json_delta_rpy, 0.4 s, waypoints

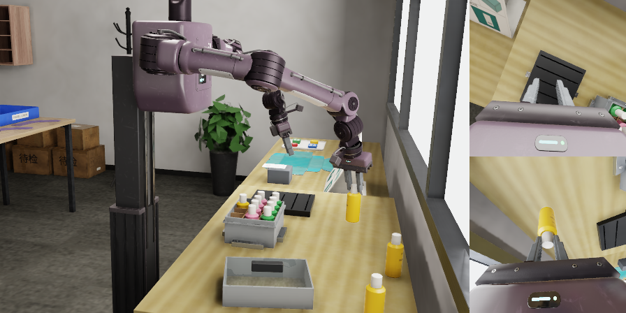R 620 33 181, 15 31 -94, -91 41 -1, 23. L 369 364 208, 32 10 -94, 33 -95 1, 35. Base. Camera 621 -1544 624, -23 95 -23, 97 24 2

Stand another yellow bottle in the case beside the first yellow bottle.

{"right": {"position": {"x": -67.8, "y": 8.3, "z": 69.7}, "rotation": {"roll": 0.0, "pitch": 0.1, "yaw": -1.2}, "grip": 0.16}, "left": {"position": {"x": -0.5, "y": 0.4, "z": 0.0}, "rotation": {"roll": 0.2, "pitch": -0.2, "yaw": 0.6}}, "base": {"forward": -0.3, "left": -0.5, "turn_left": 0.0}}
